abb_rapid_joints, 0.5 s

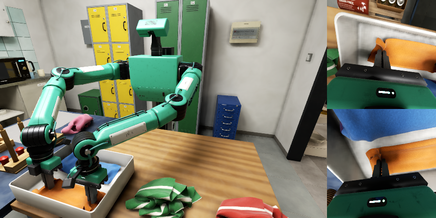R joints 92 22 -118 58 -76 63 -146, 778 -206 22, 11 2 -99, 0 100 2, 3. L joints 77 -2 -83 39 72 -80 41, 782 -8 22, 11 0 -99, 0 -100 -1, 3. Torso joints 596. Base. Camera 1081 338 516, -89 -25 -38, -27 96 0
T_ROB_R: MoveAbsJ [92.3,21.6,-117.6,58.2,-76.2,62.8,-145.8], vmax, fine, tool0;
T_ROB_R: g_MoveTo 3.1;
T_ROB_L: MoveAbsJ [77.3,-2.1,-82.9,38.5,71.5,-79.8,41.0], vmax, fine, tool0;
T_ROB_L: g_MoveTo 2.6;
Set_torso [596.4];
Set_base [0.0,0.0,0.0];

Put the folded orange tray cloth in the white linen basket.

T_ROB_R: MoveAbsJ [92.2,21.6,-117.7,58.1,-76.2,62.8,-145.8], vmax, fine, tool0;
T_ROB_R: g_MoveTo 4.4;
T_ROB_L: MoveAbsJ [77.0,-2.4,-82.9,37.9,71.3,-79.4,40.8], vmax, fine, tool0;
T_ROB_L: g_MoveTo 0.8;
Set_base [0.2,0.0,0.0];
